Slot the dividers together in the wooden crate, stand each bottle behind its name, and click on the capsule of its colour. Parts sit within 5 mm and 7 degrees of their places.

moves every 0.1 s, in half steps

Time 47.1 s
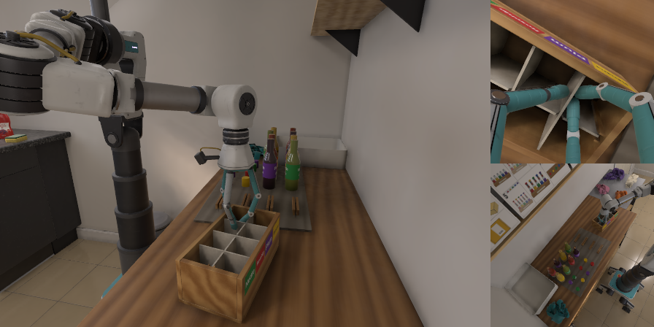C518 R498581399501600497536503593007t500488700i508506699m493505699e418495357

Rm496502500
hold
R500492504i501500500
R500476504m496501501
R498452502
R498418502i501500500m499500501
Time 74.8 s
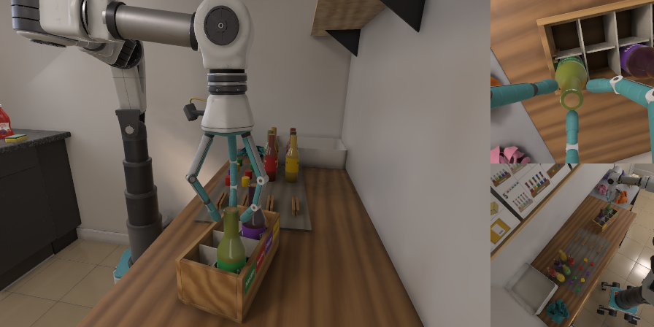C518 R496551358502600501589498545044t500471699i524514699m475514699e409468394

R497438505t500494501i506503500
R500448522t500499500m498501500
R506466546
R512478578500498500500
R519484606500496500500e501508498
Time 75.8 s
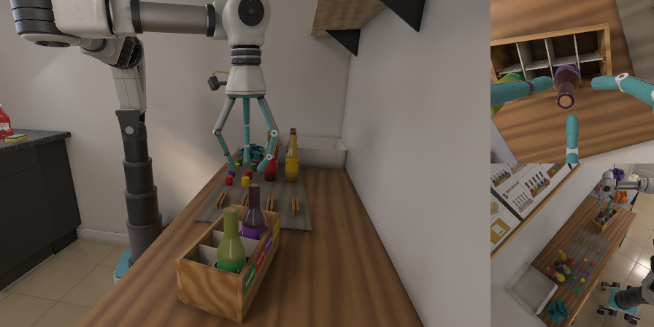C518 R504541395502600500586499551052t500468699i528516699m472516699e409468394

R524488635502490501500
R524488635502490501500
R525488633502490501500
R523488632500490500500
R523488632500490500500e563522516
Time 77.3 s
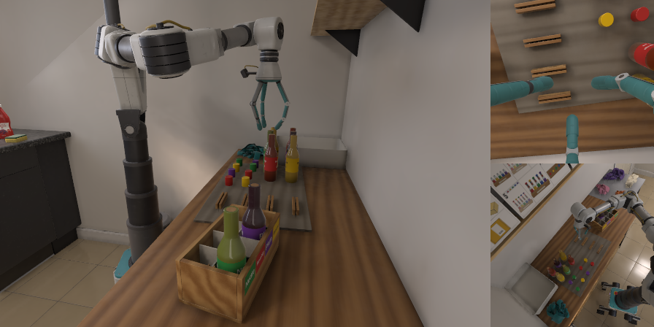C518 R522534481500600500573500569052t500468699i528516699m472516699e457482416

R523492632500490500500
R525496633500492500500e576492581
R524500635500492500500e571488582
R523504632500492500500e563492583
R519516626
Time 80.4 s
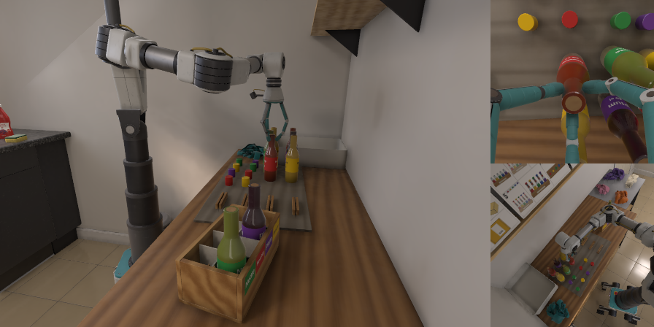C518 R530554523500600500567500574026t500483699i518510699m483510700e479491447

Rt500513495i480488493m520488493
Rt500523491i469482486m531482486
Rt500525489i466481484m534481484
hold
Rt500524490
Rt500523491i467480484m533481484
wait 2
R497480501
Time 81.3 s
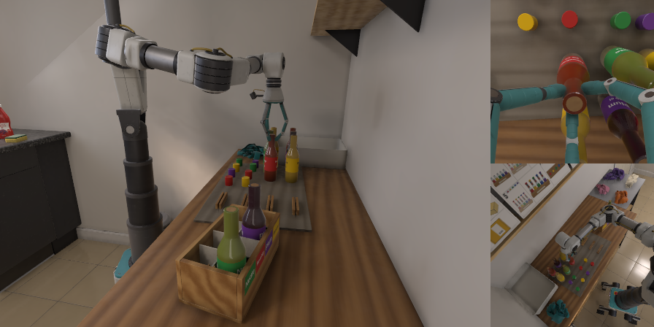C518 R530554523500600500567500574021t500485698i516509699m485508699e479491447

R496466500
R494458490
R487458473e491474473
R478454442500502500500
R469450415
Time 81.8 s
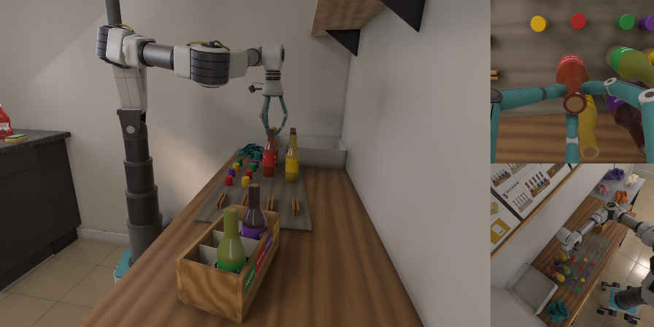C518 R528547516500600500567500574021t500486698i516509699m485508699e478488443

R461446395499504502500
R456446386499504502500
R456446382499504502500
R455448381500504500500
R455450381500504500500
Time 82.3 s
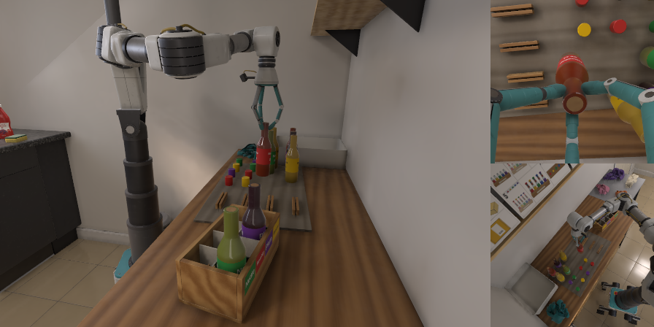C518 R520537491501600501569499572021t500486698i516509699m485508699e464482423

R455450381499506502500
R453452380499506502500
R453452380499506502500
R453454380497506501500
R453456380497506501500
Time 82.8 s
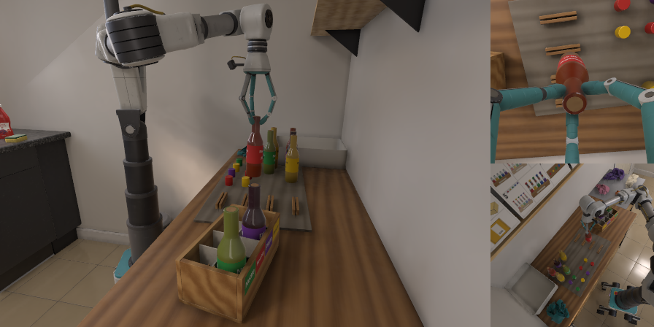C518 R511528467500600501572500569021t500486698i516509699m485508699e445476407

R453458380t500522492i467479483m533480483
R451460379500506500500
R451462379500506500500
R449462378500506500500
R452464377499506502500
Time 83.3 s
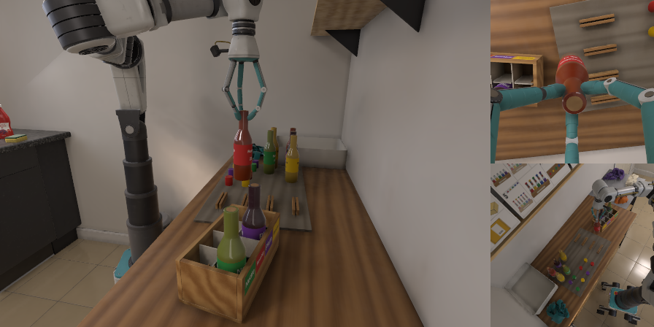C518 R500520437500600501575499566021t500485698i516509699m485508699e423470397

R452466377497506501500
R453470376497506501500
R455472375498506499500e420488486
R458474374500506500500e430492492
R463478374500506500500e445496495
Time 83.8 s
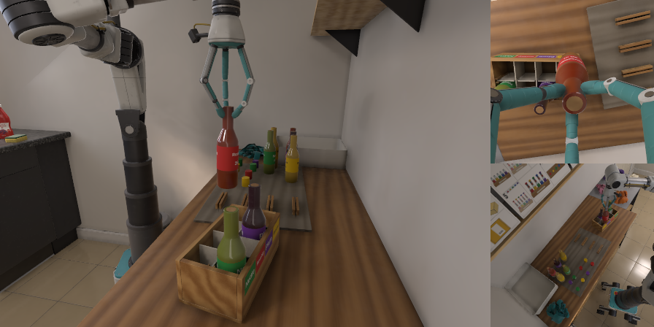C518 R491515410500600501578499562021t500485698i516509699m485508699e405467394

R471482371
R482486370497504501500
R504494372497506501500
R528502378
R554516397498504499500
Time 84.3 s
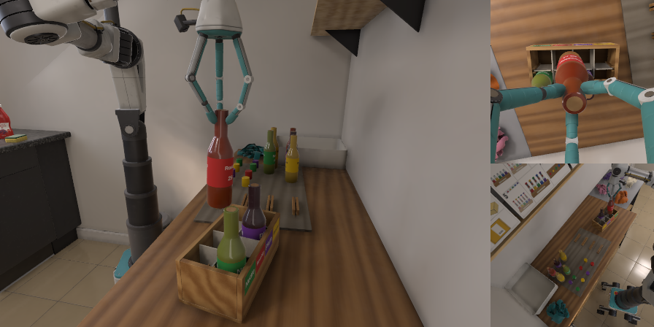C518 R492515381499600501580500560021t500485698i516508699m485508699e402466394

R569530421
R560538452
R540536478
R519522494
R504508502
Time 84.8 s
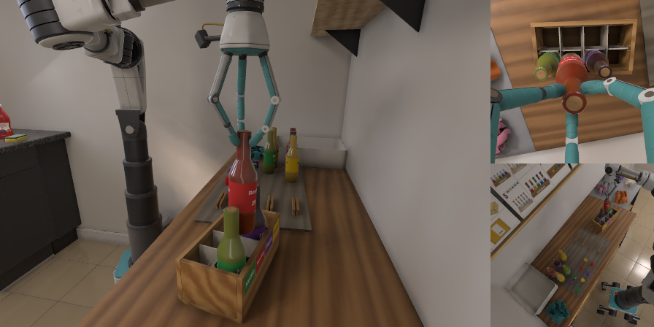C518 R502523372499600501581500559021t500485698i516508699m485508699e413468395

hold
hold
hold
hold
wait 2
R497492505
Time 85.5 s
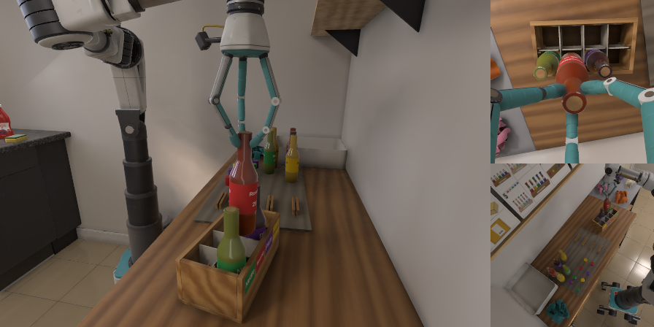C518 R502523372500600500581500559021t500485698i516508699m485508699e413468395

hold
hold
R496510503501502498500
R496526503502502496500
R495538502
R495540502
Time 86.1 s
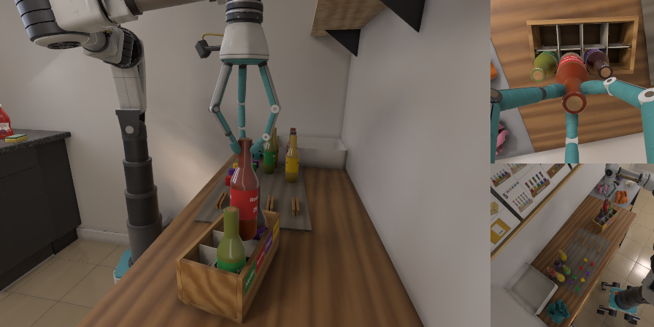C518 R502527372501600501581499558021t500485698i516508699m485508699e412468395

R496540503501500498500
R498540504
R496544503
R496550503
R496558503
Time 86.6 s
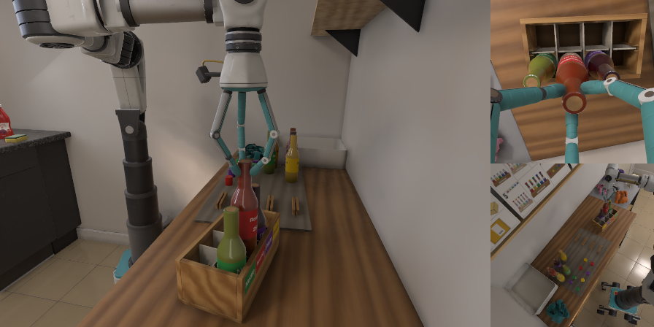C518 R502538372501600501581498558021t500485698i516508699m485508699e411468394

R496562503
R496562504
R496558503
R496546503t500522492i466479482m532480483
R496532503
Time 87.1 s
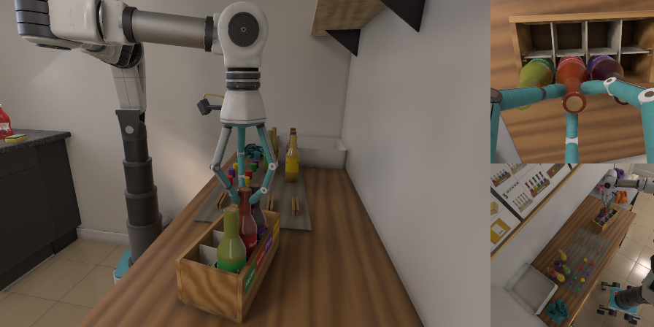C518 R502551372501600502581498558021t500485698i516508699m485508699e411469395

hold
R496502504
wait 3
R497496501t500511496i482489493m517490493
Rt500499500i500500501m500500501
Ri501500500m499500500
R498496504t500499500i501501500m499501500
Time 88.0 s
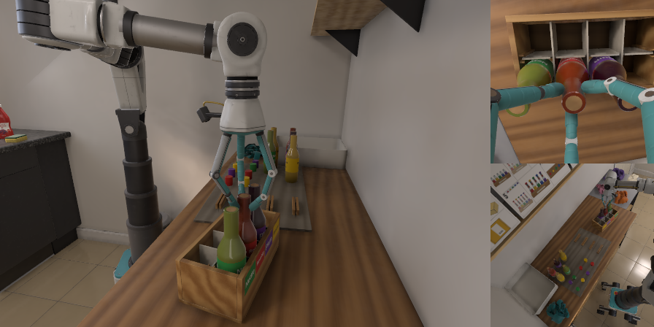C518 R502555372502600501581498558025t500483698i518509700m483508700e411469395

Rt500499500i501501499m499501499
R496494503t500498500i501501500m498501500
R496480503t500491500i507504500m493505500
R496462503t500487500i509506500m490507500
R496444503t500490501
R497438505t500495501
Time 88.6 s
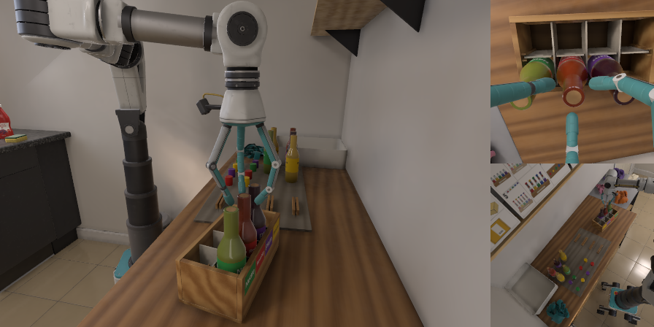C518 R502550372502600501581498558049t500469699i527515699m474515699e410469394

R503450521m498501500
R512466544
R523478574
R530482600500498500500
R536484619
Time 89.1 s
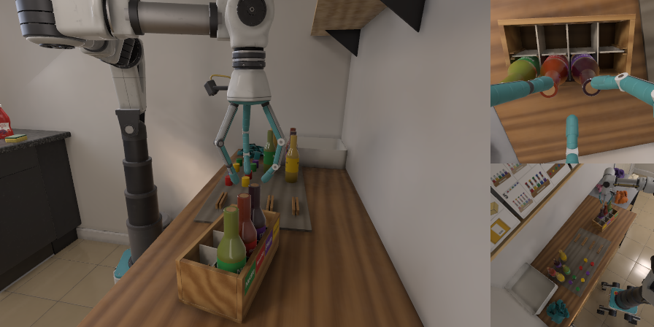C518 R506543383502600501581498559052t500468700i528516699m472516699e412469395

R539484627
R540486630
R540486630499498502500
R540486630
R540486630
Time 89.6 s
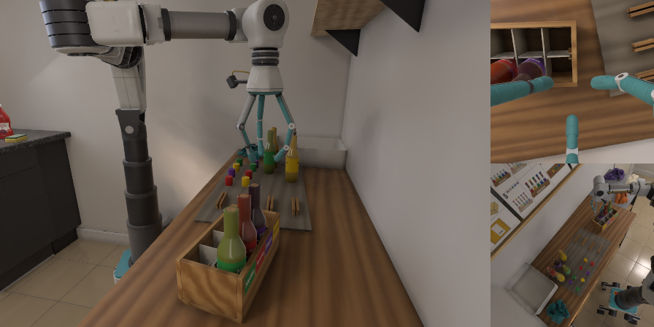C518 R515540410501600500580499560052t500468700i528516699m472516699e422473397

R538486629e567516522
R538486629e572512527
R538486629500498500500e572512531
R540486630e580512538
R537486631
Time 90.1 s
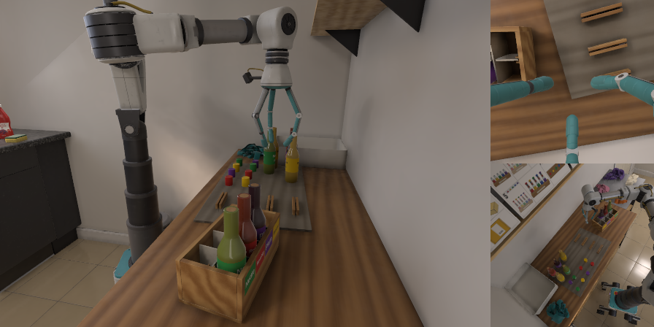C518 R523538435501600500580499560052t500468700i528516699m472516699e438476404

R537484631502498501500
R538482629
R539482627500498500500
R541484628500498500500
R542486631
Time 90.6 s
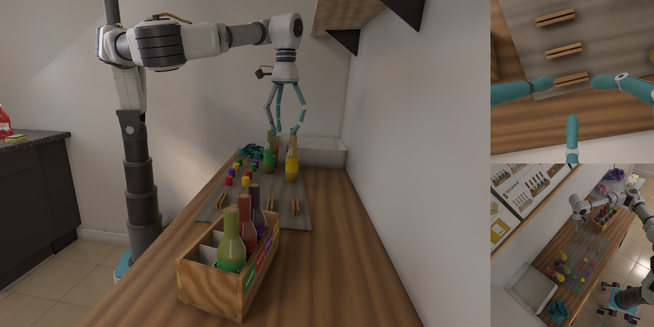C518 R533535465500600500579500561052t500468700i528516699m472516699e457478416

R543488629500498500500
R543490629e577502583
R541492628e570498584
R541494628
R541502628
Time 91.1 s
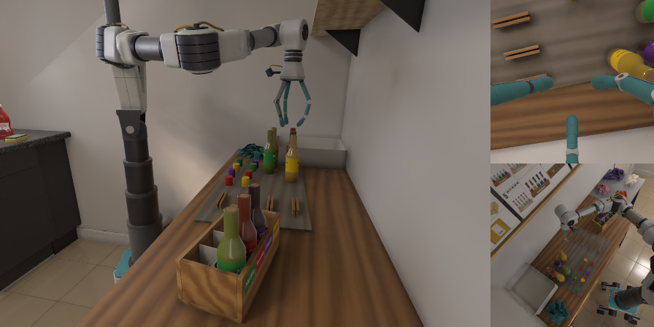C518 R542533490500600500578500562052t500468700i528516699m472516699e474479435

R541506628501498498500
R540518621
R535528609
R525536580
R513536549
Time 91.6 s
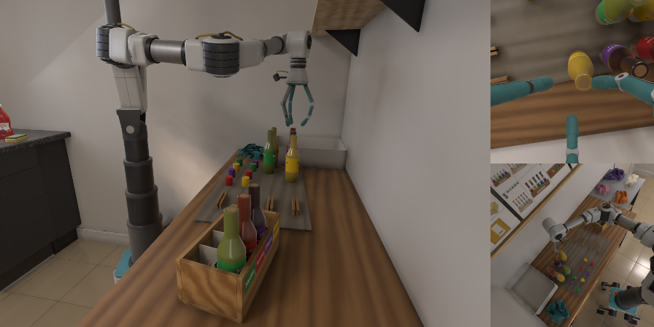C518 R552538517499600500578500563052t500468700i528516699m472516699e485481456

R504524524
R500512509
hold
hold
hold
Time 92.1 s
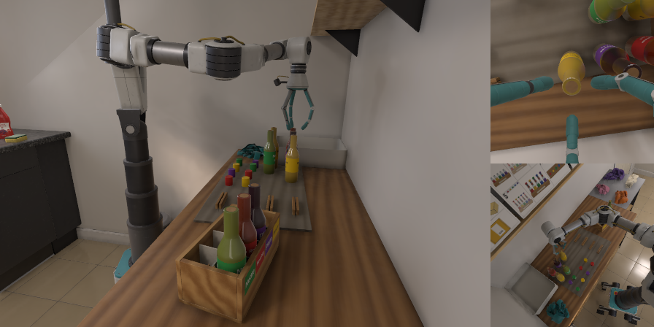C518 R553542520500600501578499563052t500468700i528516699m472516699e486483458

hold
hold
hold
R496498500
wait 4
R497512501t500505500i496498500m504498500
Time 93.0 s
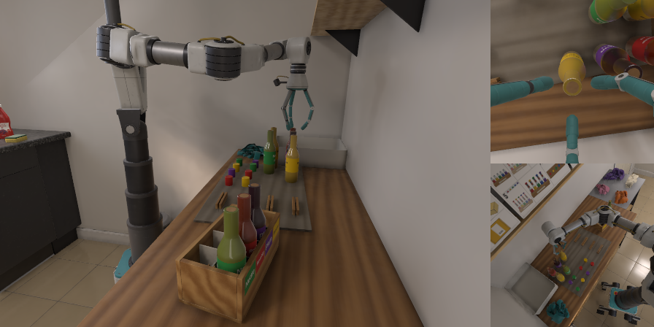C518 R553542520500600501578499563052t500468700i528516699m472516699e485483457

R497528501
R497546501t500505500e501518503
R499554502t500505500i496498500m503498500e499520502
R497552501t500505500m503498500
R497540501t500505500i497498500m503498500
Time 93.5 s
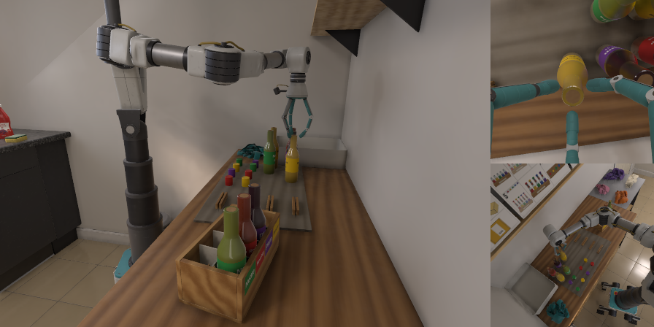C518 R553551520500600500578500563037t500477700i522513699m478513699e485487457

R497522501t500505500i497498500m503498500
Rt500505500i497498500m503498500
Rt500505500i497498500m503498500
Rt500505500i497498501m503498501
Rt500499500i497498501m503498501
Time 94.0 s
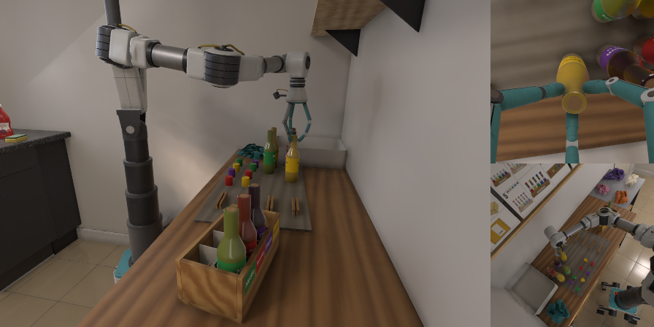C518 R553554519500600501578499563026t500484700i518510699m482510699e485488457

Rt500498500i501500500m504498500
Rt500502499i498499499m502499499
Rt500514496i485492495m514493495
Rt500522493i475486490m523487490
R496498503t500520493i474485489m525486489
hold
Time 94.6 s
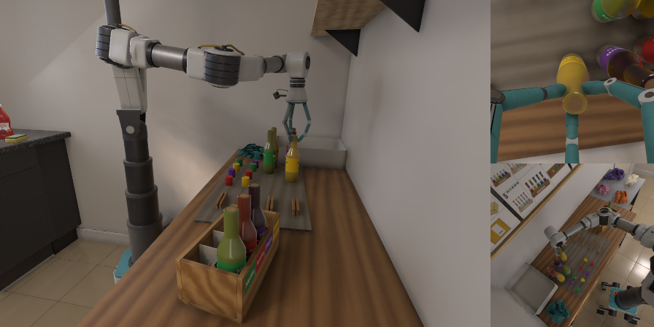C518 R553554520500600501578499563021t500486699i516509699m484509699e484488457

hold
R497482501
R498470499
R494462490t500519493i473484488m527485489
R488462476t500522491i469482486m530483486
R478462446t500525490i466481484m533482484
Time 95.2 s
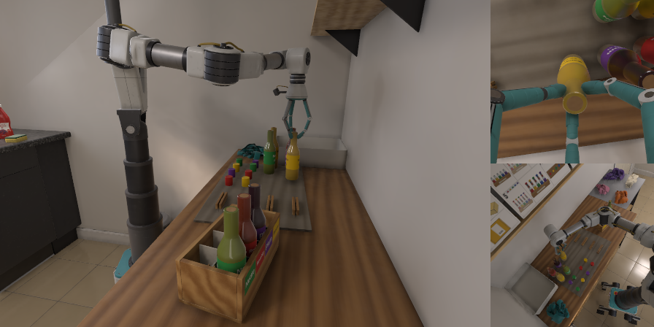C518 R552551519500600501578499563021t500486699i516509699m485509699e484486455

R469460419499502502500t500526489i464480482m534481483
R462460398499504502500
R457460389500506500500t500525490e451482406
R455462384500506500500e445480405
R455460384498506499500e442478410
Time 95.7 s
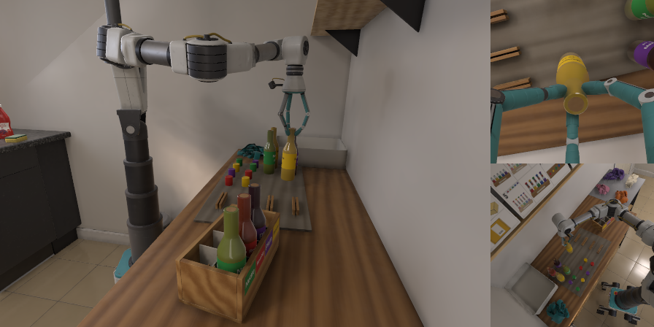C518 R545543497500600501580499560020t500487698i516510699m485509699e475483437

R455460384499506502500e438480415
R457460385499508502500
R455460384499508502500
R455460384499508502500
R455460384499508502500
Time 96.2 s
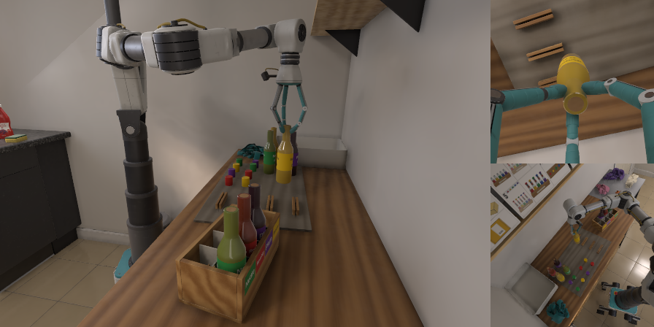C518 R536536471500600500583500556020t500487698i516510699m485509699e461479419

R458460383500508500500
R458460383500506500500i464480482m535481483
R458458383498506499500
R460456384497508501500
R462454385499508502500e437476461
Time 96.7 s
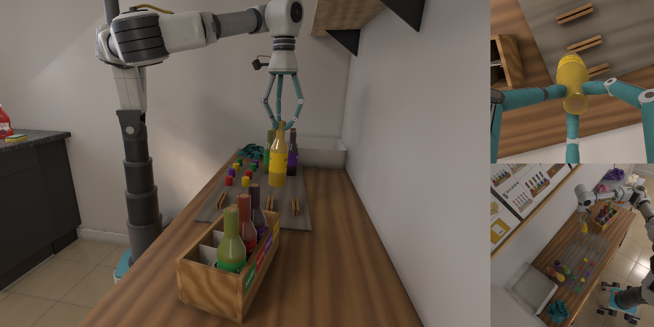C518 R528528445500600500586499552020t500487698i516510699m485509699e445475407

R463460383499508502500
R461466382500506500500i463481482m535482483
R457474380498506499500
R455480379498506499500
R457484385
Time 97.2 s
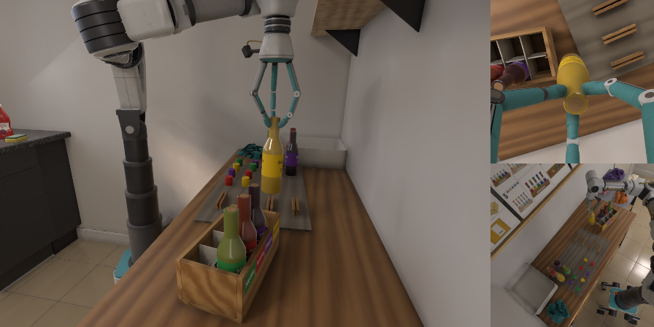C518 R520522418500600500588500547020t500487698i516510699m485509699e431472400

R459490394497504501500
R468496417
R475502443
R484502470500502500500
Rt500524491m536482483
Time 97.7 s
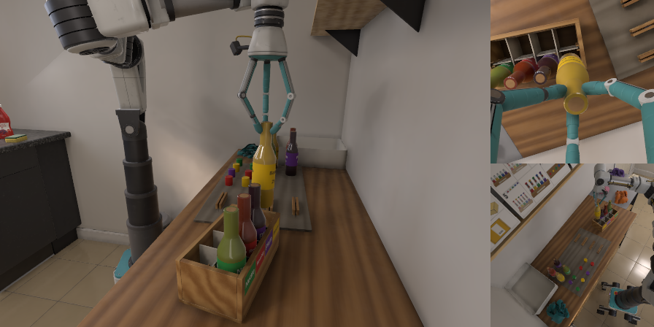C518 R514523401500600500589500546020t500487698i516510699m485509699e423470397

R496494500
hold
hold
hold
Rt500523491i463482482
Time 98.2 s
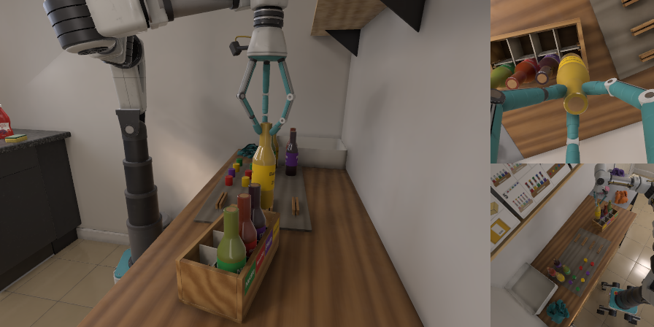C518 R513523400500600500589500545020t500487698i516510699m485510699e423470397

R497492505
hold
hold
hold
hold
